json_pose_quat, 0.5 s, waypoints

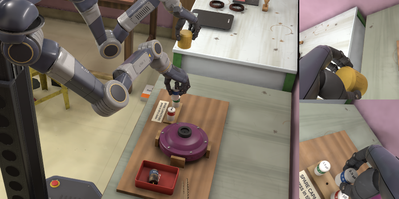R 475 198 129, 0 0 -100, 91 41 0, 21, tips 16 29 124, 23 65 126, 7 65 125, -10 40 60, -21 41 54. L 479 421 252, 0 0 -100, -89 -46 0, 50, tips 15 -13 124, 21 -76 126, 4 -80 125, -13 -76 121, -27 -75 109. Base. Camera 599 -1160 1123, -13 78 -61, 98 19 4
{"right": {"position": [0.475, 0.198, 0.129], "rotation": [0.000, -0.545, -0.838, -0.001], "gripper": 0.021, "thumb": [0.016, 0.029, 0.124], "index": [0.023, 0.065, 0.126], "middle": [0.007, 0.065, 0.125], "ring": [-0.010, 0.040, 0.060], "little": [-0.021, 0.041, 0.054]}, "left": {"position": [0.479, 0.421, 0.252], "rotation": [0.002, -0.856, 0.518, -0.001], "gripper": 0.050, "thumb": [0.015, -0.013, 0.124], "index": [0.021, -0.076, 0.126], "middle": [0.004, -0.080, 0.125], "ring": [-0.013, -0.076, 0.121], "little": [-0.027, -0.075, 0.109]}, "base": [0.000, 0.000, 0.000]}

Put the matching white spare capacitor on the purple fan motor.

{"right": {"position": [0.508, 0.101, 0.163], "rotation": [0.000, -0.541, -0.841, -0.001], "gripper": 0.006, "thumb": [0.018, 0.055, 0.114], "index": [0.022, 0.049, 0.120], "middle": [0.005, 0.052, 0.119], "ring": [-0.010, 0.042, 0.057], "little": [-0.021, 0.042, 0.051]}, "left": {"position": [0.478, 0.420, 0.252], "gripper": 0.034, "thumb": [0.014, -0.025, 0.123], "index": [0.021, -0.073, 0.125], "middle": [0.004, -0.075, 0.124], "ring": [-0.012, -0.073, 0.121]}}
